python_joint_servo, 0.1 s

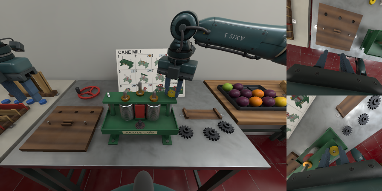R joints 109 31 -91 96 -73 97 -85, 448 -105 191, 1 -1 -100, -47 -88 0, 27. L joints 125 72 -103 106 107 -106 35, 390 364 211, 0 -1 -100, -1 -100 1, 41. Torso joints 292. Base. Head 0 38. Camera 116 0 433, 79 0 -61, 0 -100 0
right.servo_j([1.902, 0.534, -1.582, 1.684, -1.276, 1.696, -1.488])
right.gripper.move(0.027)
left.servo_j([2.184, 1.251, -1.800, 1.857, 1.865, -1.852, 0.617])
left.gripper.move(0.041)
torso.move(0.292)
base.move(0.000, 0.000, 0.000)
head.move(0.002, 0.660)

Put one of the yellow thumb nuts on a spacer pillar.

right.servo_j([1.922, 0.533, -1.613, 1.688, -1.258, 1.669, -1.010])
right.gripper.move(0.000)
left.servo_j([2.184, 1.252, -1.800, 1.856, 1.865, -1.853, 0.616])
head.move(0.000, 0.660)
